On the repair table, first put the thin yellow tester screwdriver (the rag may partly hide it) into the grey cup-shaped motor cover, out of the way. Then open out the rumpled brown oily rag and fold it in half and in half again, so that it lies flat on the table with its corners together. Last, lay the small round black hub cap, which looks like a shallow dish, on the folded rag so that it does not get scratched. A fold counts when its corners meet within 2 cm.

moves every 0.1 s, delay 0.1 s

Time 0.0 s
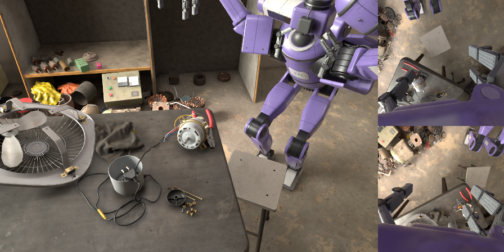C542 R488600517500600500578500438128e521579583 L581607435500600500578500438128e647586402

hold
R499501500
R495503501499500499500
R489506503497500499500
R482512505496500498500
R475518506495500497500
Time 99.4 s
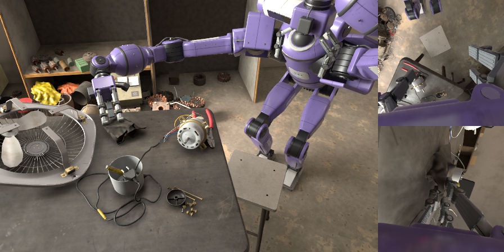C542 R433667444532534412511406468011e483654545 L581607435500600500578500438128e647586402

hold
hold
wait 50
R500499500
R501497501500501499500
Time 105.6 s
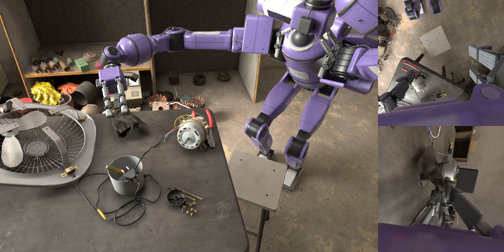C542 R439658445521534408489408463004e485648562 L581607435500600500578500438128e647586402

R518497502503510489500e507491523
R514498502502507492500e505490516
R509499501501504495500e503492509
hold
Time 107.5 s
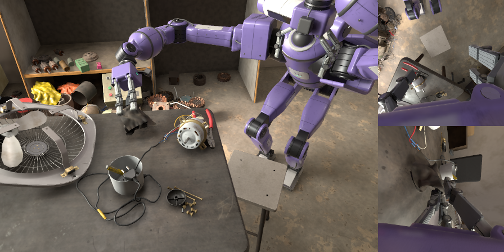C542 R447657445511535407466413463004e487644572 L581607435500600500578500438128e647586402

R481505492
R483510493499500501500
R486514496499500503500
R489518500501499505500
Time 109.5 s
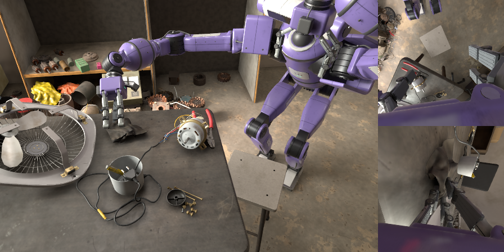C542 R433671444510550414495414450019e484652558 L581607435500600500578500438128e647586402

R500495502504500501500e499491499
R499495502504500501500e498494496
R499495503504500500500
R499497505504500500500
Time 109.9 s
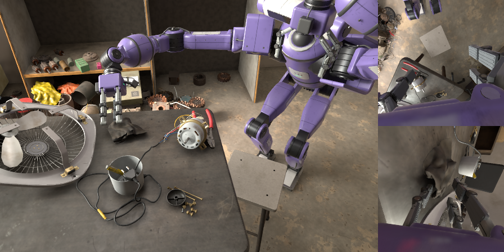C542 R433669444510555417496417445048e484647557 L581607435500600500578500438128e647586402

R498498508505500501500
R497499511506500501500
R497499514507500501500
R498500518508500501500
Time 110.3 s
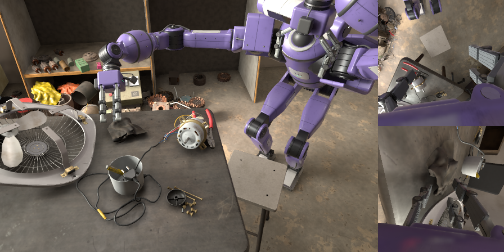C542 R432668448509561421497421439049e483644557 L581607435500600500578500438128e647586402

R499500519509500501500
R500500518508500501500
R500500513506500501500
R500500508504500500500
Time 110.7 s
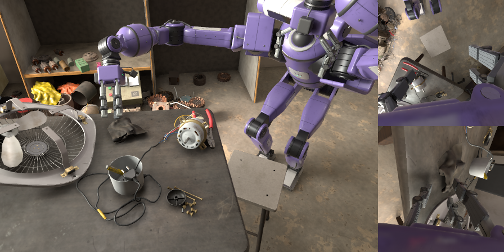C542 R432668455508570429498429430049e484640560 L581607435500600500578500438128e647586402

R500500503
R500500501501500500500
hold
hold
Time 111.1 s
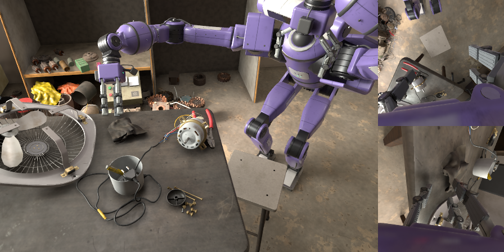C542 R432668458508573432498432427049e484638560 L581607435500600500578500438128e647586402

R502498500503501499512
R503496501505502499500
R506491501509504498500
R508488501513506497522
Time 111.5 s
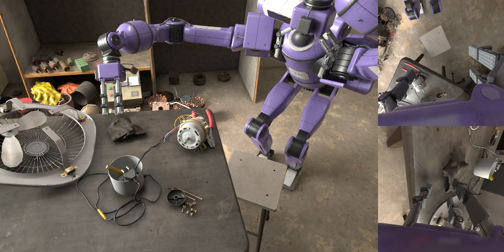C542 R433667458507575435496435424049e484638559 L581607435500600500578500438128e647586402

R510485499516510497500
R511486497517513497500
R511487494517516497500
R510488490516518498500
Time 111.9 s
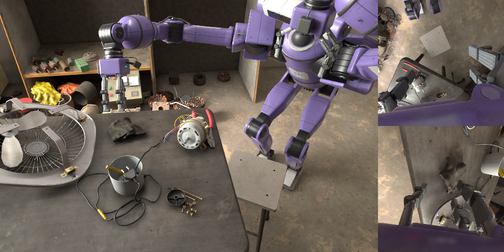C542 R437661458503588452482453413071e482634551 L581607435500600500578500438128e647586402

R509491487515520499500
R509495486513522499500
R508500484510523499500
R506504483508523500500
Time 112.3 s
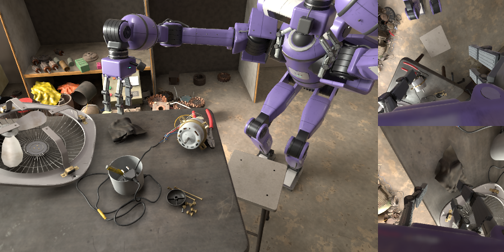C542 R441657453494596473454474415071e481632537 L581607435500600500578500438128e647586402

R505507483507522500500e503499474
R504507485505520500500e503498478
R503505490503514500500
R502503494502509500500
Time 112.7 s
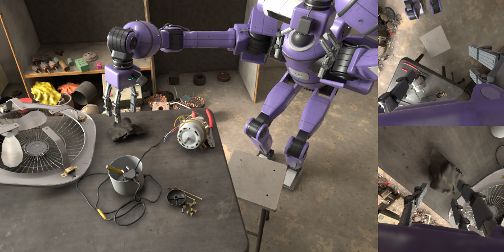C542 R443659446488598487428482432071e482631525 L581607435500600500578500438128e647586402

R501502497
hold
R499500500
hold
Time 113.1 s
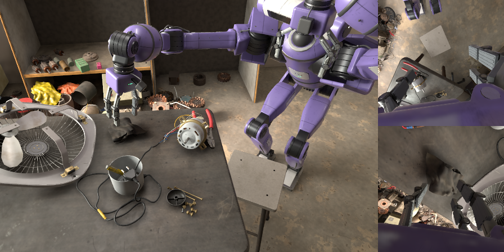C542 R444660444487599490423484438071e483631522 L581607435500600500578500438128e647586402

R500501500
R500503500
R500506500
R500510499500501500500
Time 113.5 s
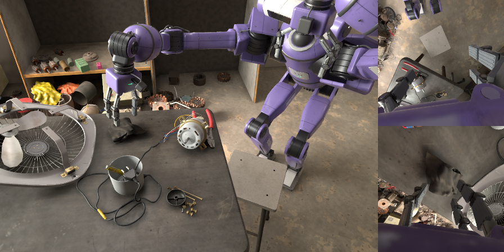C542 R444661444487599490423483438071e483632522 L581607435500600500578500438128e647586402

R499515499500501500497
R499518499
R499518499500501500500
R498516498501501498496
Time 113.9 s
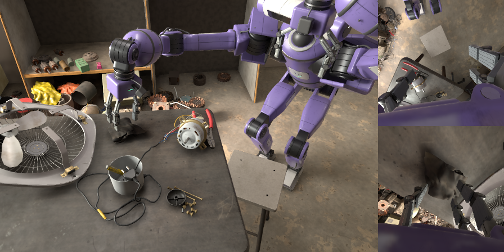C542 R443667444487599490423484439071e483634523 L581607435500600500578500438128e647586402

R497514498503500496500
R497512498505500494500
R498508498506501493500
R499506498505500494500
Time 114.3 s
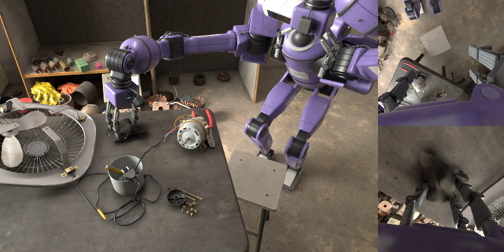C542 R442673443493600494421490439067e483636518 L581607435500600500578500438128e647586402

R499506499504500496507
R500505499502502498500
R501505499501504499500
R501505499500504500500
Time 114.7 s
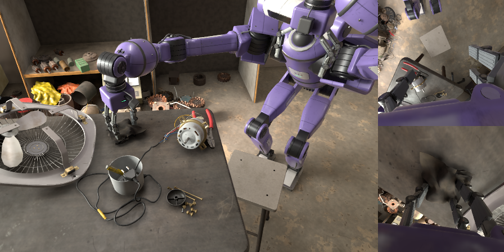C542 R442673442499600500420499440067e485635511 L581607435500600500578500438128e647586402

R502505499500505500514
R501505499500505499500
R501503499500504499500
R502504499501504500500
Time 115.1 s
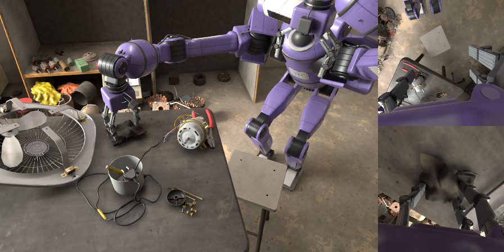C542 R442674442499600499416499445081e485636511 L581607435500600500578500438128e647586402

R502504499501504500508
R502504499500504499500
R501504499500504499500
R501504500500503500500
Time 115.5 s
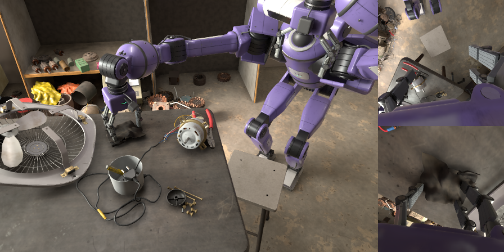C542 R443674442499600500414499450089e485636511 L581607435500600500578500438128e647586402

R502504500500503500507
R502504499500504499500
R501503499500503499500
R501504499501503500500
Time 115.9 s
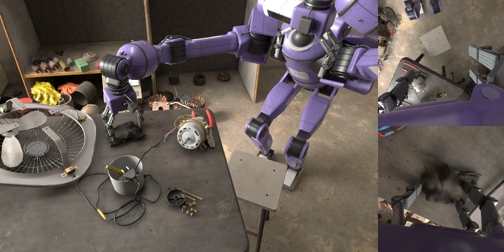C542 R444675441499600499411499454097e485637511 L581607435500600500578500438128e647586402

R501504499501503500508
R502505499500503499500
R501504499500503499500
R501503499500502499500
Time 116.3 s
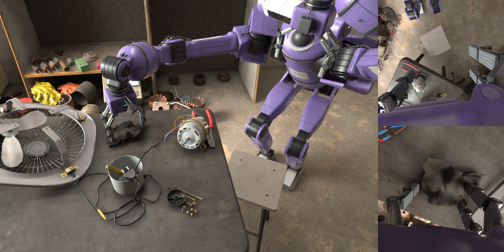C542 R444676441499600500409499458106e485637511 L581607435500600500578500438128e647586402

R502504499500502499508
R502504500500503499500
R501503499
R501503499501502500500
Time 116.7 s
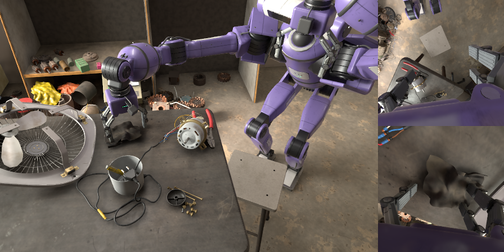C542 R445676440499600499408499461114e485638511 L581607435500600500578500438128e647586402

R501503499501502499500
R501503500
hold
hold
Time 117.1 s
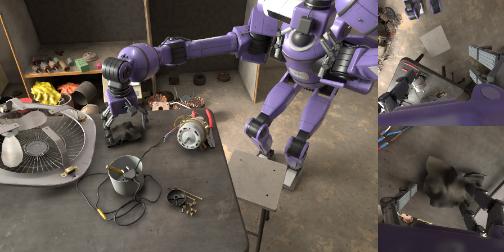C542 R445677440499600500407499463114e485638511 L581607435500600500578500438128e647586402

hold
R500503501501496499500
R500502502501490498500e500496500
R499502503501480497500
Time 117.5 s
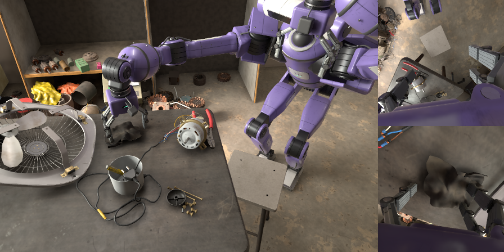C542 R445677440499600500408499461114e485638511 L581607435500600500578500438128e647586402

R498501504502471497500
R497501505502465497500
R496501505502462498500
R496502505502461499500
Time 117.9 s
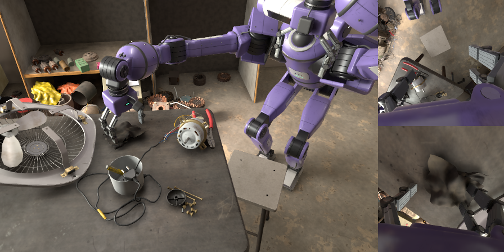C542 R444676442501600501429502430114e485636511 L581607435500600500578500438128e647586402

R496502504502460499500
R496502503501460499500
R496502502501460499500e501496501
R497502502501460500500e499495500
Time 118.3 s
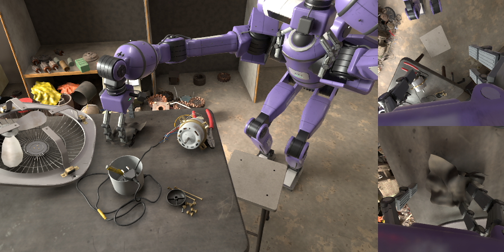C542 R442676444500600503479503402114e485635511 L581607435500600500578500438128e647586402

R497502501501461500500
R497502500501461500500
R497502499502460501500
R498502498502460501500
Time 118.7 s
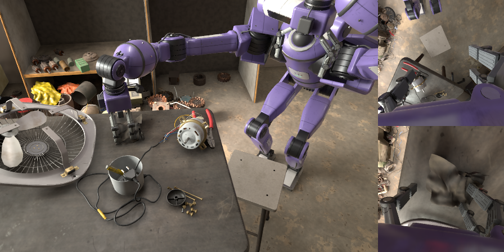C542 R440676444499600502537502407114e485634512 L581607435500600500578500438128e647586402

R499502498501461500500
R500503498501461500500
R500502498501460501500e499496502
R501502498501460501500
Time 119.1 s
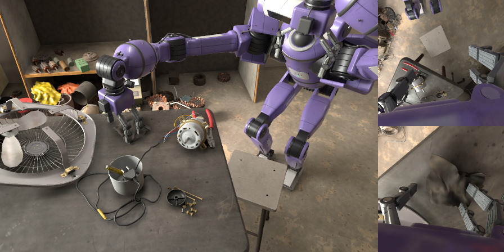C542 R440676443498600501582502443114e485634511 L581607435500600500578500438128e647586402

R502502499501461501500
R502502498500464501500
R502502498500468501500
R502502499500476501500
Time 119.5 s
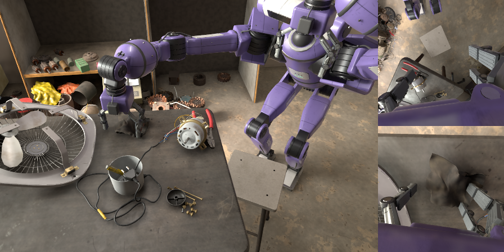C542 R441676442497600500600503496114e485633512 L581607435500600500578500438128e647586402

R501502500500484501500
R500498501500492501500
R499493501
R499483501500500500500
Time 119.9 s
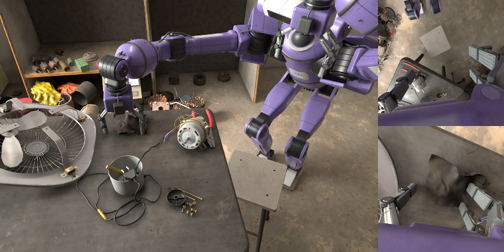C542 R442676441497600499598503521114e485633513 L581607435500600500578500438128e647586402

R500476502499503499460
R501474505497510498460
R500477510495519496460
R499481516493528494500e495493524
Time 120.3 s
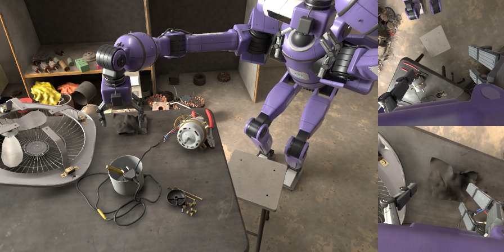C542 R441667443499600497599502514114e485630513 L581607435500600500578500438128e647586402

R500485520491534493460
R500486522490537492466
R500489522489538491460
R500493522489538489460
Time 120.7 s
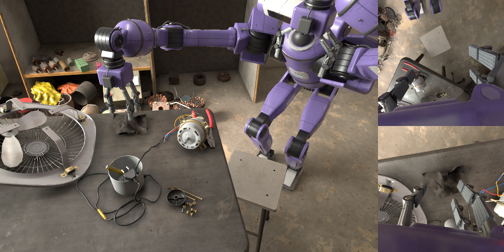C542 R441659450503599484594491467074e482629527 L581607435500600500578500438128e647586402

R500498522488537486460e500499550
R500504522487535484460e503499552
R501508522487534482476e507496554
R501508521487532483500
